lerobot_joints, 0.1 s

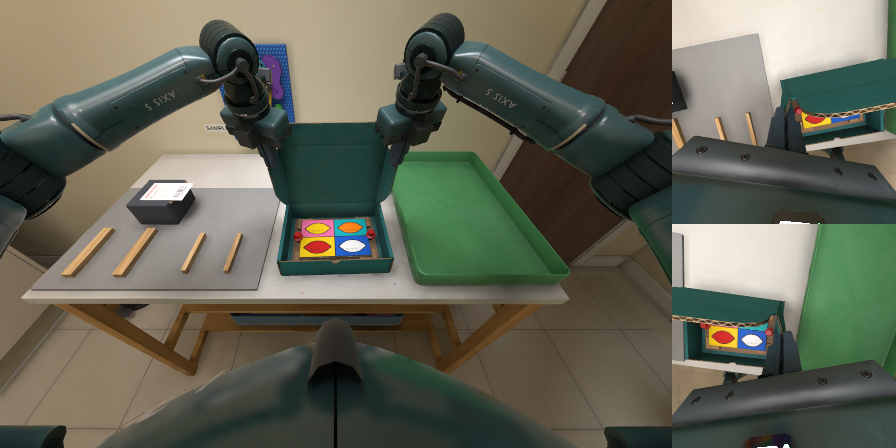R joints 88 29 -71 86 -106 98 31, 561 -129 235, 28 2 -96, 37 -92 9, 2. L joints 90 31 -74 87 -103 95 31, 561 137 228, 27 -4 -96, -38 -92 -7, 2. Torso joints 370. Base. Head 0 46. Camera 110 0 499, 70 0 -72, 0 -100 0
{"right_j1.pos": 88.4, "right_j2.pos": 28.7, "right_j3.pos": -71.2, "right_j4.pos": 86.5, "right_j5.pos": -105.8, "right_j6.pos": 97.9, "right_j7.pos": 31.4, "right_grip.pos": 2, "left_j1.pos": 89.5, "left_j2.pos": 31.0, "left_j3.pos": -74.1, "left_j4.pos": 86.7, "left_j5.pos": -102.7, "left_j6.pos": 94.7, "left_j7.pos": 30.6, "left_grip.pos": 2, "t1.pos": 370.0, "forward.pos": 0.0, "left.pos": 0.0, "turn_left.pos": 0.0, "pan.pos": -0.1, "tilt.pos": 45.8}

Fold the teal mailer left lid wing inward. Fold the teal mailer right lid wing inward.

{"right_j1.pos": 85.8, "right_j2.pos": 31.3, "right_j3.pos": -71.2, "right_j4.pos": 97.3, "right_j5.pos": -111.7, "right_j6.pos": 96.0, "right_j7.pos": 50.6, "right_grip.pos": 0, "left_j1.pos": 87.4, "left_j2.pos": 33.9, "left_j3.pos": -74.4, "left_j4.pos": 97.6, "left_j5.pos": -108.8, "left_j6.pos": 92.4, "left_j7.pos": 50.0, "left_grip.pos": 0, "t1.pos": 369.9, "forward.pos": 0.0, "left.pos": 0.1, "turn_left.pos": 0.0, "pan.pos": -0.1, "tilt.pos": 45.7}
